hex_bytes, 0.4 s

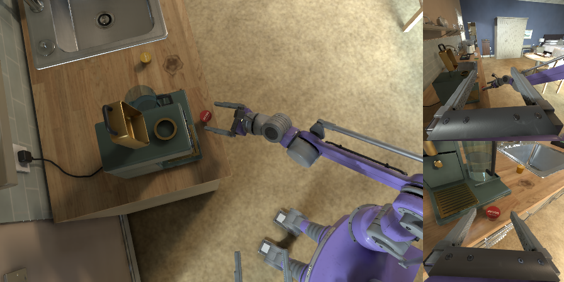R 1 1018 288, -78 55 30, 36 0 93, 80. L 94 645 -102, -5 7 100, 99 -9 5, 80. Camera 1078, 0 98 20, 100 0 0

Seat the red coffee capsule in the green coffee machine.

7DE80188A800800800333800800800800800800000
